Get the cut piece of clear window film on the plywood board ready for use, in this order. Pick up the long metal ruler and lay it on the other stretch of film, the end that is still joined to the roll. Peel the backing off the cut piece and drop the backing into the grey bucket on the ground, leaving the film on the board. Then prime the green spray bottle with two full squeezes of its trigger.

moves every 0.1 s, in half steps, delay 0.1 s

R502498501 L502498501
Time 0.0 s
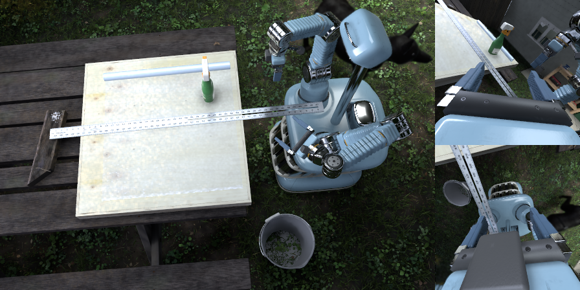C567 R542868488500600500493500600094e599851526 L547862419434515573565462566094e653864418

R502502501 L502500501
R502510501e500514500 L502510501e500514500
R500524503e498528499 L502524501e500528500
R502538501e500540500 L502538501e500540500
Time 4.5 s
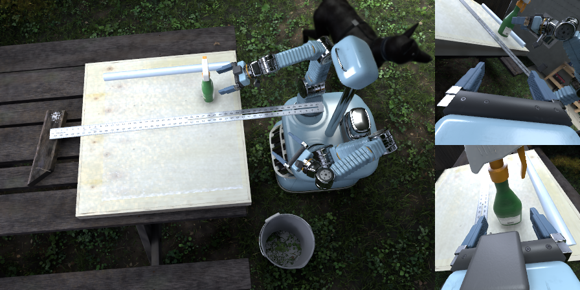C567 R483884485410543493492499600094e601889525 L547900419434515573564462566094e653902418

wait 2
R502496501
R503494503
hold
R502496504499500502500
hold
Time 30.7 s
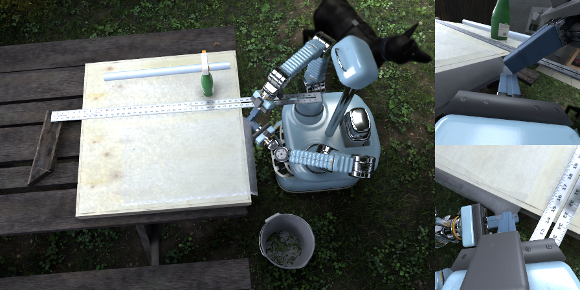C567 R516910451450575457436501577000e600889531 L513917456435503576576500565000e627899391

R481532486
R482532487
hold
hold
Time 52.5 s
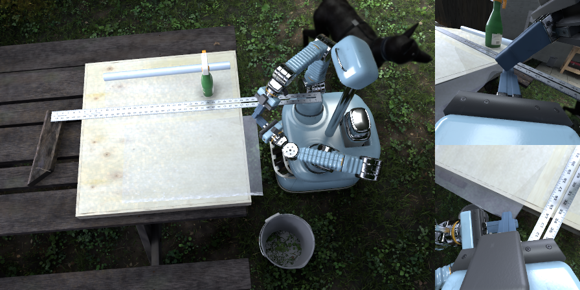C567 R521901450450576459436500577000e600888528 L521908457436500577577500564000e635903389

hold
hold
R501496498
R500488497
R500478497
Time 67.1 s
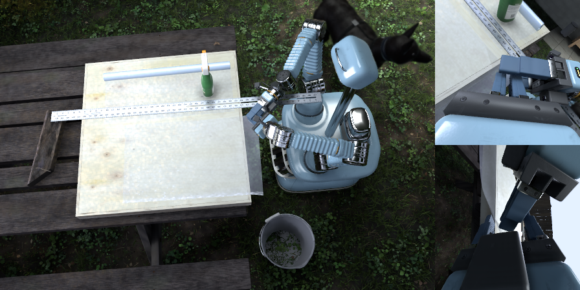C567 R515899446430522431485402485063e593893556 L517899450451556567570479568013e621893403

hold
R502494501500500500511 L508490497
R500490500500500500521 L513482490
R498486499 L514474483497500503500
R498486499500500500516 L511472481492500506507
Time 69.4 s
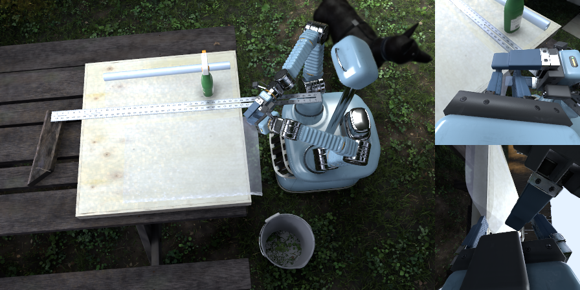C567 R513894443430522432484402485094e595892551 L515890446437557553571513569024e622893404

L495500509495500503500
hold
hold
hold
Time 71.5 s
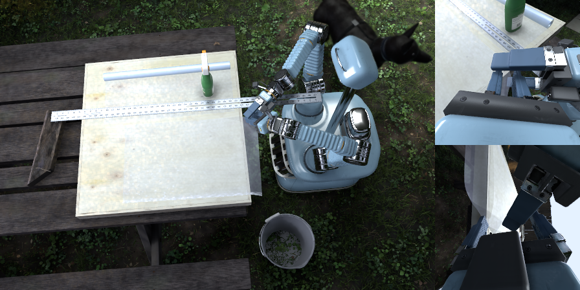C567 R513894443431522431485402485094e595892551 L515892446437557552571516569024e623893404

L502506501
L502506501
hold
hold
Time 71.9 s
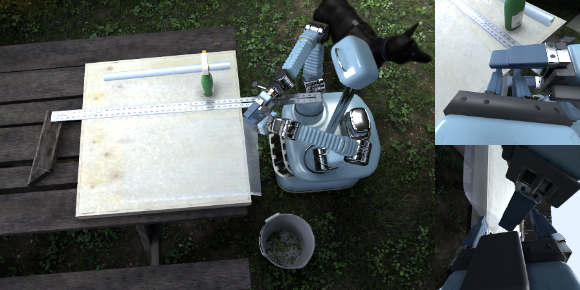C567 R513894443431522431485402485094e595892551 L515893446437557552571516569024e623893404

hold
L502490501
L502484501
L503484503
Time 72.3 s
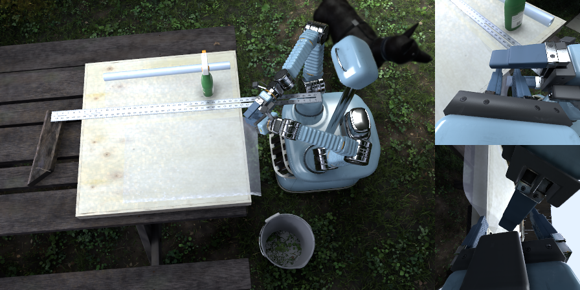C567 R513894443431522431485402485094e595892551 L515892446437557552571516569024e623893404

L505488504
L503492503
hold
hold
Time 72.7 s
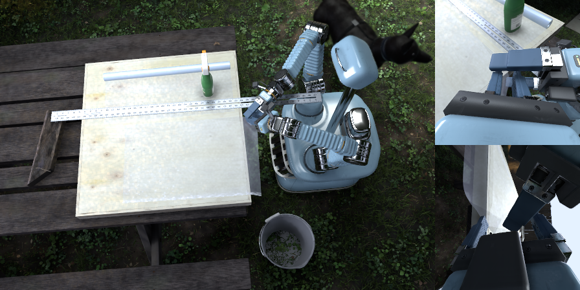C567 R513894443431522431485402485094e595892551 L515891446437557552571516569024e622893404

L503498497
L504498493
hold
hold
hold
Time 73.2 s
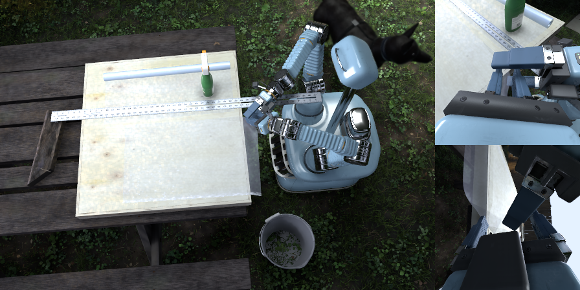C567 R513894443431522431485402485094e595892551 L515891445437557552571516569024e623893404

L502500501
L503504503
L504504501
L504504501
L502502501
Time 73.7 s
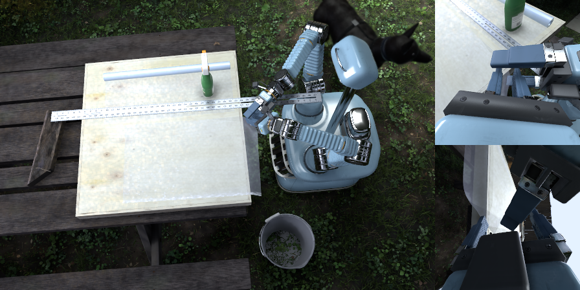C567 R513894443431522431485402485094e595892551 L515892445437557552571516569024e623893404

L502502501
L502504501
L503504500
hold
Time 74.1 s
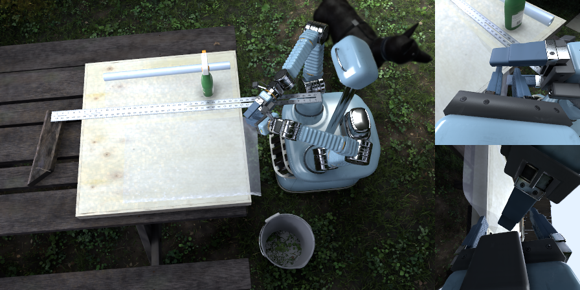C567 R513894443431522431485402485094e595892551 L515893445437557552571516569024e624894404

hold
hold
L500502503
L500510503
L500514503
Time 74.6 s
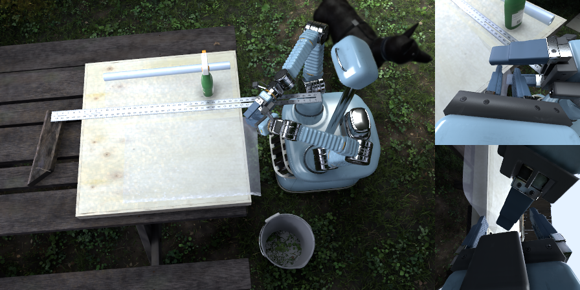C567 R513894443431522431485402485094e595892551 L515895445437557552571516569024e625894404

L502512504500500500496
L502510507
L503508505500500500496
hold
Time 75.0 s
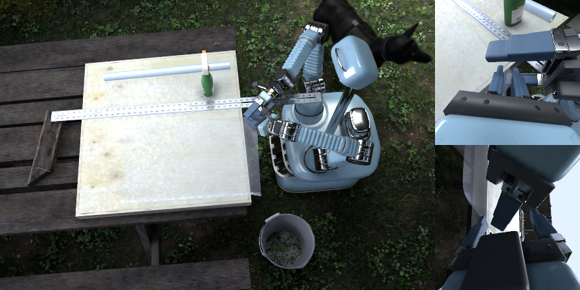C567 R513894443431522431485402485094e595892551 L515897446437557552571515569020e625894404

L502498501499500502496
L502496501
L502496501500500500496
hold
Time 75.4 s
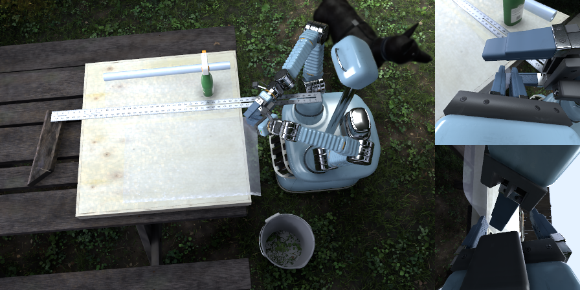C567 R513894443431522431485402485094e595892551 L515898446436557552571516569014e626894404

L502498501500500500497
hold
L503496500500500500497
L503496500
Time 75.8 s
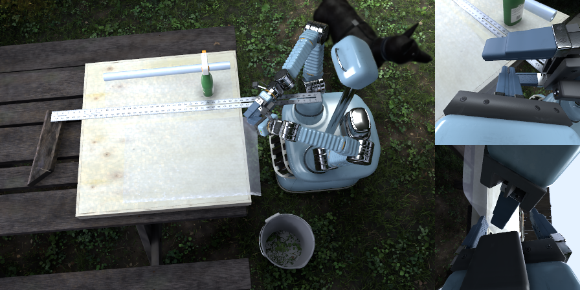C567 R513894443431522431485402485094e595892551 L515898446436557552571516569003e626894404

hold
hold
hold
L502496501500500500506
L497492497
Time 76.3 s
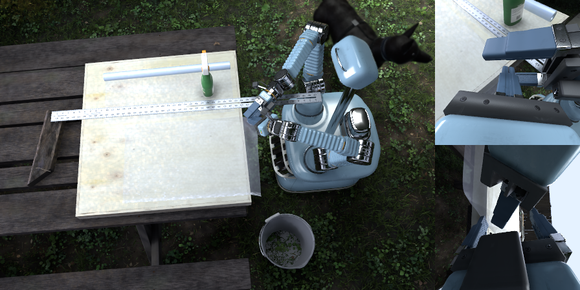C567 R513894443431522431485402485094e595892551 L515898446437557552571515569002e626894404

L491486489
R502500501 L482480482
R503504503 L476476476
R505508504 L473476474504494498500
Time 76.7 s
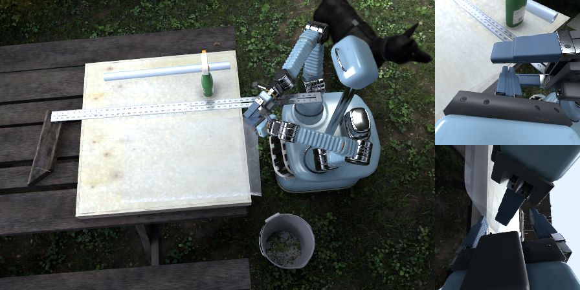C567 R513894443430522432485402484094e595892551 L513896444437557552571515569002e623893404

R506506502 L474480472510488495500
R504504501 L475484473513484490500
L477488475513484488500
L482490482512486489500
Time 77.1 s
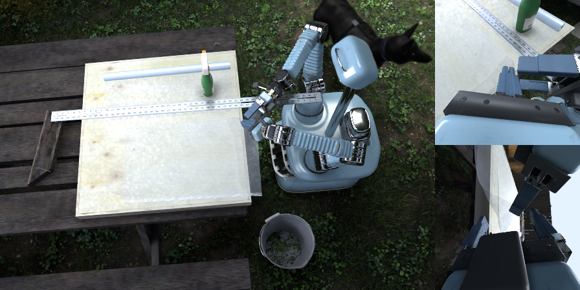C567 R513896443431522431485402485094e594892552 L507892438435557551565507575002e616893403

L488494490508490494500
L495496496
L498496499501498498500
hold
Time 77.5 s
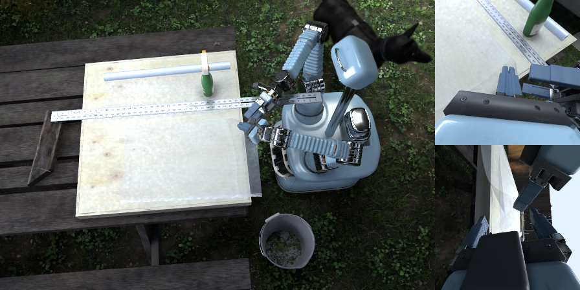C567 R513896443431522431485402485094e594892552 L504892436435557550561501579002e614893403

hold
hold
L505500504501502498500
L508504507505504497500
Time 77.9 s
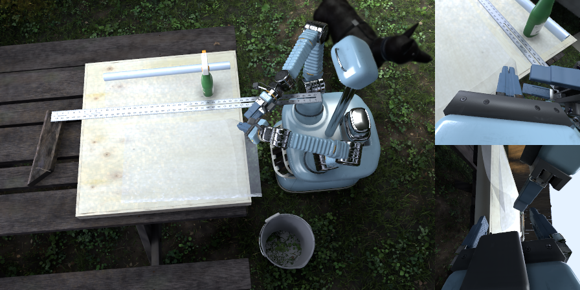C567 R513896443431522431485402485094e594892552 L505892436436558550561499579002e614893403

L511512509511506491500
L514518515516508485500
L517526517521510481500
L520530520523512480500
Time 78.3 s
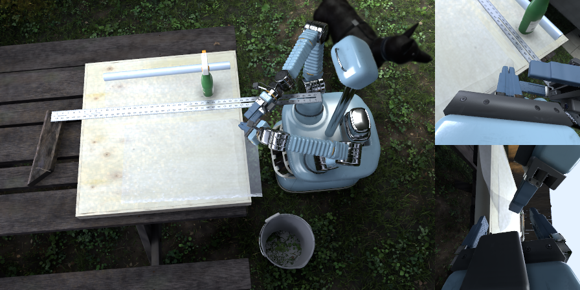C567 R513896443431522431485402485094e594892552 L507896438444557560565486575002e614893402

L518532518523512480500
L517530517520510483500
L514522512513508488500
L509512508508506494500
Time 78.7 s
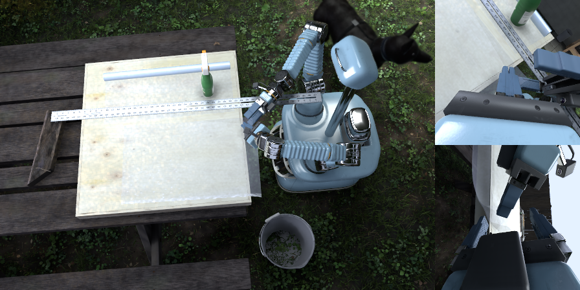C567 R513896443431522431485402485094e594892552 L510902441455554571567468567002e613893402

L505506504
L503500503501500498500
hold
hold
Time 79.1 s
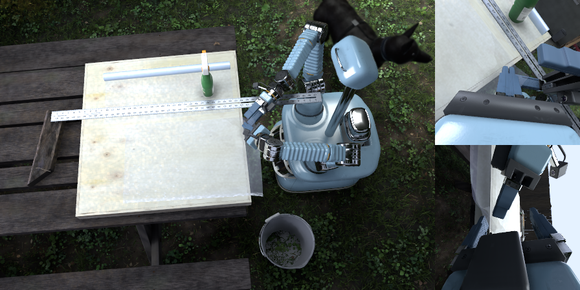C567 R513896443431522431485402484094e594892552 L510903442457554572567466566002e613893401

hold
hold
R502498501499500502497 L500494500
R503500503 L498490499
R503502503 L498484499
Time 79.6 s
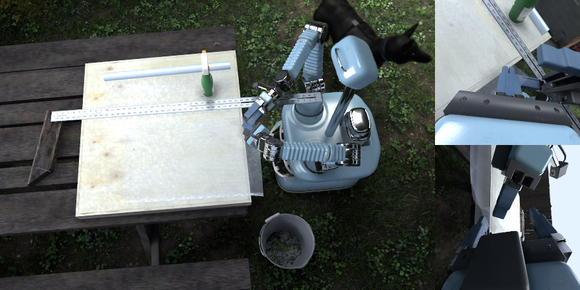C567 R513896443430522431485402485094e594892552 L510903442457554572567466566002e613893401

R503504503 L498480499
R502504501 L498478499
R502504501 L497480497
R503504503500500500497 L498480496
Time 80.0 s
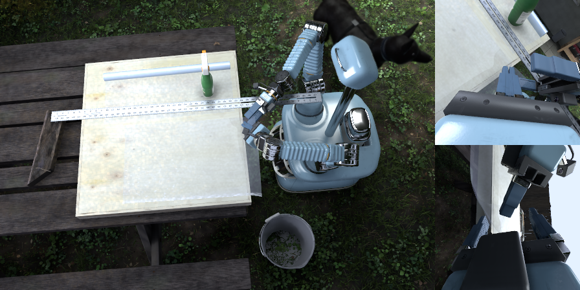C567 R514897444430521431485402485091e594892553 L510899441457554572567466566002e611893401

R503504503 L498482496
R503504503500500500497 L498482499
L498484499
R502500501500500500497
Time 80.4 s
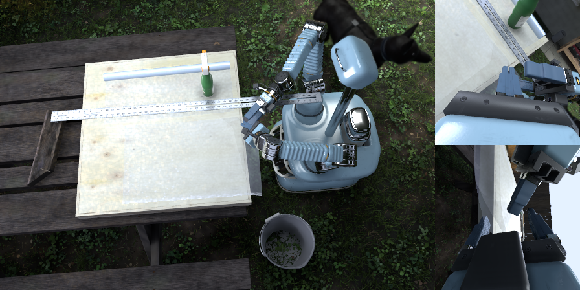C567 R514899444430521431485402485085e594892554 L509896440457554572567466566002e609893401

hold
R502498501500500500497
hold
R502496501500500500497
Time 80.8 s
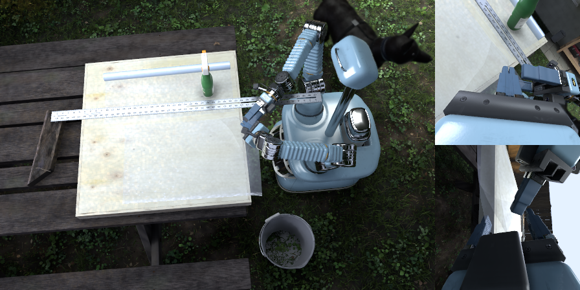C567 R514899444430521431485402485079e594892554 L509896440457554572567466566002e609893401

hold
R502498501500500500497
hold
R503498500500500500497
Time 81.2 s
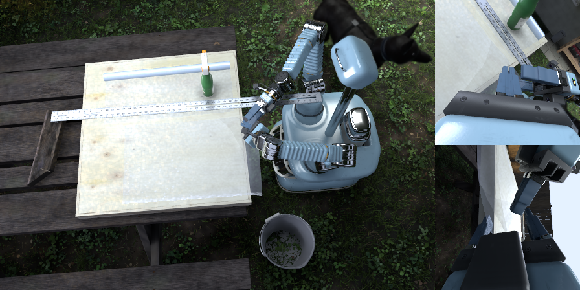C567 R514899444430522431485402485073e594892554 L509896440457554572567466566002e609893401

R503496500
R502496501500500500497
hold
R502498501500500500497
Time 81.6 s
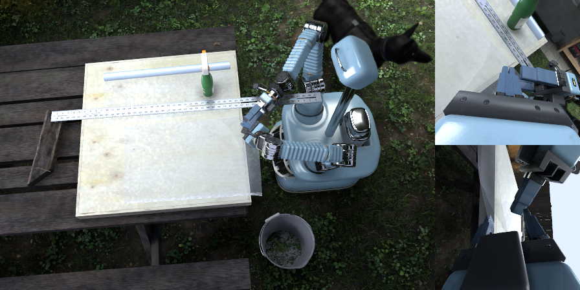C567 R514899444431522431485402485067e594892554 L509896440457554572567466566002e609893401

hold
R503496500500500500497
R502496501
R502496501499500502497
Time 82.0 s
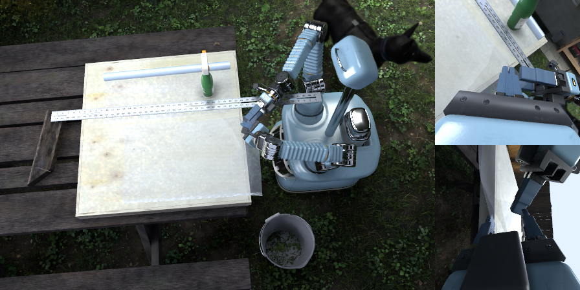C567 R514899444431522431484402485061e594892554 L509896440457554572567466566002e609893401

hold
R502498501500500500497
hold
R502498501500500500497
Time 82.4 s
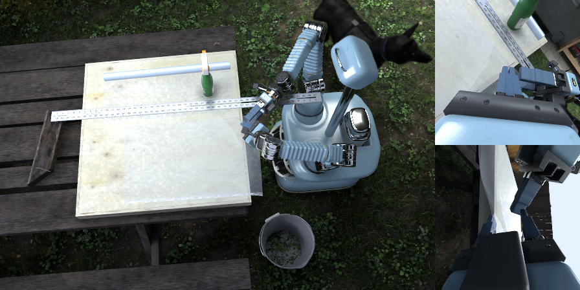C567 R514899444430521431485402485055e594892554 L509896440457554572567466566002e609893401

hold
R503496500500500500497
hold
R502496501500500500497
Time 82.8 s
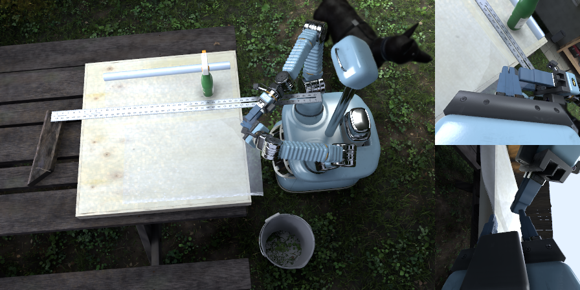C567 R514899444430522431485402485049e594892554 L509896440457554572567466566002e609893401

hold
R502498501500500500497
hold
R502498501502500501497
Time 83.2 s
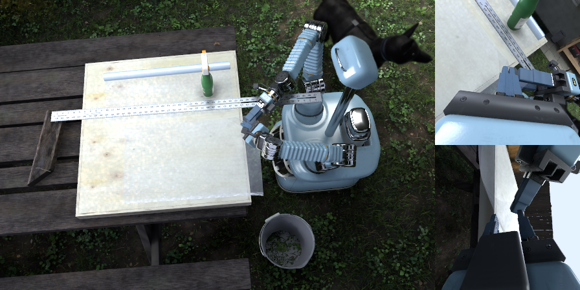C567 R514899444431522431484402485043e594892554 L509896440457554572567466566002e609893401

hold
R502496501500500500497
hold
R502496501499500502497
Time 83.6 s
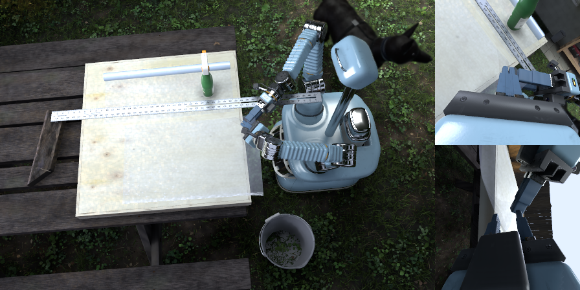C567 R514899444430522432485402484037e594892554 L509896440457554572567466566002e609893401

hold
R502498501500500500497
hold
R503498500500500500497
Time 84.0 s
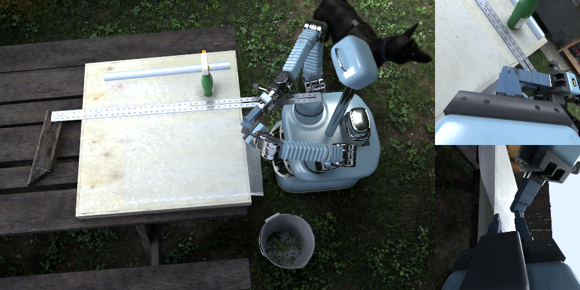C567 R514899444430521431485402485031e594892554 L509896440457554572567466566002e609893401

hold
R502496501500500500497
hold
R500498500500500500497
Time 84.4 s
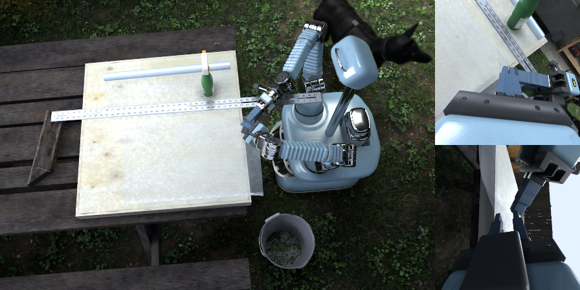C567 R514899444430522432485402484025e594892554 L509896440457554572567466566002e609893401

hold
R502498501500500500497
hold
R502496501500500500497
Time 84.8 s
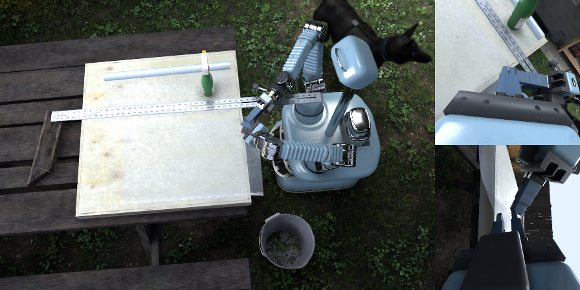C567 R514899444430522432485402484019e594892554 L509896440457554572567466566002e609893401

hold
R502496501500500500497
hold
R503496500499500502497
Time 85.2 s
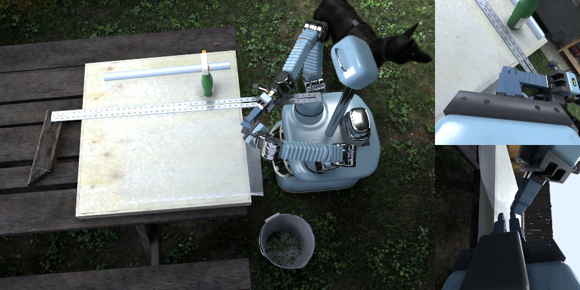C567 R514899444430522432485402484013e594892554 L509896440457554572567466566002e609893401

R503498500
R502498501500500500497
hold
R502496501500500500497
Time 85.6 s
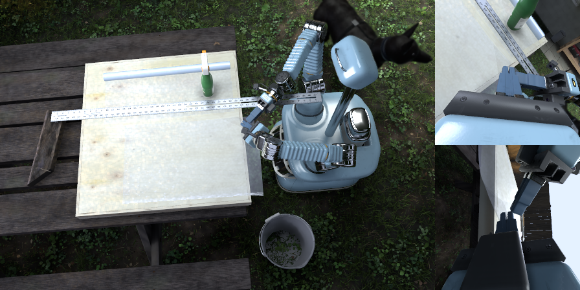C567 R514899444430522431485402485003e594892554 L509896440457554572567466566002e609893401

hold
hold
hold
R502498501501502498500 L497496497497498503500
R499500502504504495507 L491496492495496503500
